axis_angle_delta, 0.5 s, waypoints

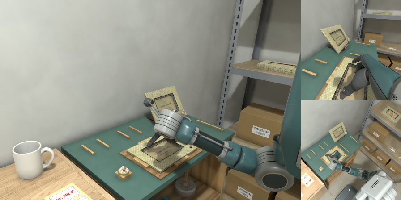R 547 -175 838, 57 -8 -82, 0 -100 10, 69, tips 15 -11 123, 15 103 124, 6 43 74, -10 40 67, -21 39 60. Base. Camera 55 446 1273, 63 -70 -34, -73 -68 5

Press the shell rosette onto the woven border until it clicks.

position: -1.6 9.2 1.0; rotation: 0.25 -0.09 0.97 13.3; gripper: 3.7; thumb: 0.0 2.3 0.0; index: 0.0 -2.3 0.1; middle: 0.0 0.0 0.0; ring: 0.0 0.0 0.0; little: 0.1 0.0 0.1
base: 0.0 0.0 0.0
